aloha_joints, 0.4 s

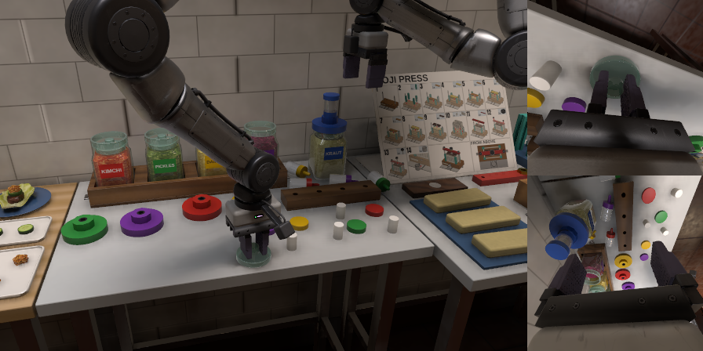R joints -28 -1 -38 137 -19 -114 -53, 160 -60 299, -1 1 -100, -98 17 1, 94. L joints -14 50 -72 97 0 -46 73, 26 292 27, 0 0 -100, 9 100 0, 21. Torso joints 652. Base. Camera -581 598 515, 79 -43 -44, -47 -88 0
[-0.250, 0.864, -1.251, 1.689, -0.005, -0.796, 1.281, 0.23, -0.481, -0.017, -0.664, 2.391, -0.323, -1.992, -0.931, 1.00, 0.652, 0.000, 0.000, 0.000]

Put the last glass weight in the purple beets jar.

[-0.252, 0.901, -1.251, 1.769, 0.001, -0.841, 1.286, 0.17, -0.481, -0.018, -0.664, 2.390, -0.323, -1.991, -0.931, 1.00, 0.652, 0.000, 0.000, 0.000]
